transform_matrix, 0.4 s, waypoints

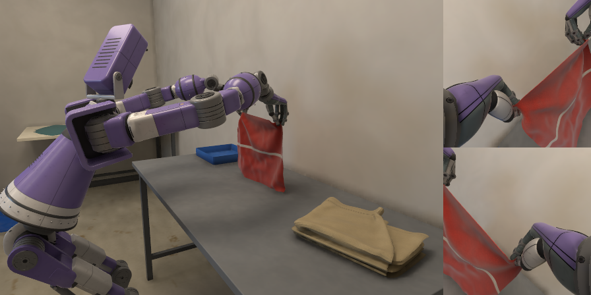R 743 -155 1103, 24 5 -97, 95 21 24, 0, tips 8 43 123, 21 45 124, 10 55 127, -12 47 122. L 746 122 1103, 23 -8 -97, -91 34 -24, 0, tips 11 -46 122, 22 -49 125, 2 -51 128, -12 -47 121. Base. Camera -15 -1122 1273, 45 87 -22, 89 -46 -1
right matrix: -0.215 0.947 0.238 0.743 0.977 0.209 0.047 -0.155 -0.006 0.243 -0.970 1.103; gripper: 0.000; thumb: 0.008 0.043 0.123; index: 0.021 0.045 0.124; middle: 0.010 0.055 0.127; ring: -0.012 0.047 0.122
left matrix: -0.351 -0.908 0.227 0.746 -0.936 0.341 -0.083 0.122 -0.002 -0.242 -0.970 1.103; gripper: 0.000; thumb: 0.011 -0.046 0.122; index: 0.022 -0.049 0.125; middle: 0.002 -0.051 0.128; ring: -0.012 -0.047 0.121
base: 0.000 0.000 0.000

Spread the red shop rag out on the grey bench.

right matrix: -0.236 0.940 0.246 0.720 0.972 0.229 0.056 -0.155 -0.003 0.252 -0.968 1.071; thumb: 0.020 0.081 0.101; index: 0.018 0.026 0.112; middle: 0.005 0.039 0.118
left matrix: -0.352 -0.908 0.226 0.722 -0.936 0.342 -0.085 0.122 0.000 -0.241 -0.970 1.073; thumb: 0.020 -0.080 0.101; index: 0.018 -0.024 0.112; middle: 0.006 -0.035 0.118
